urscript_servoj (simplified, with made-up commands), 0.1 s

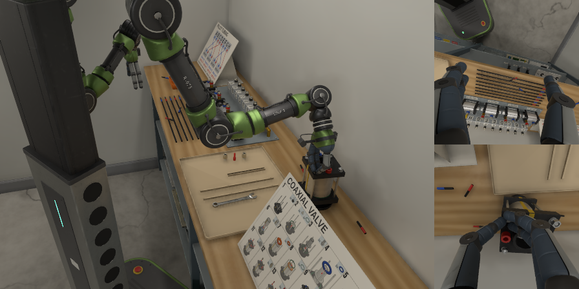R joints 34 17 87 -40 -100 -100, 452 -550 1045, 0 0 -100, 54 84 0, 0, tips 0 -9 146, 12 4 145, -12 9 147. L joints 7 -6 130 -34 -99 -135, 415 320 1136, 0 0 -100, 42 91 0, 126, tips 0 75 145, 12 -74 147, -12 -74 147. Torso joints 830. Base. Camera -518 -900 1780, 65 52 -55, 63 -78 1
right: servoj([0.5868, 0.2990, 1.5127, -0.7043, -1.7386, -1.7399])
right: rq_move(255)
right: set_thumb([0.000, -0.009, 0.146])
right: set_index([0.012, 0.004, 0.145])
right: set_middle([-0.012, 0.009, 0.147])
left: servoj([0.1173, -0.0968, 2.2768, -0.5860, -1.7304, -2.3542])
left: rq_move(0)
left: set_thumb([0.000, 0.075, 0.145])
left: set_index([0.012, -0.074, 0.147])
left: set_middle([-0.012, -0.074, 0.147])
set_torso([0.830])
set_base([0.000, 0.000, 0.0000])

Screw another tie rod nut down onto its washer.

right: servoj([0.6152, 0.2174, 1.6490, -0.5567, -1.4388, -2.2309])
right: rq_move(254)
right: set_thumb([0.000, -0.008, 0.145])
right: set_index([0.012, -0.001, 0.143])
right: set_middle([-0.012, 0.004, 0.146])
left: servoj([0.1183, -0.0986, 2.2790, -0.5855, -1.7302, -2.3549])
set_base([0.000, 0.000, -0.0001])
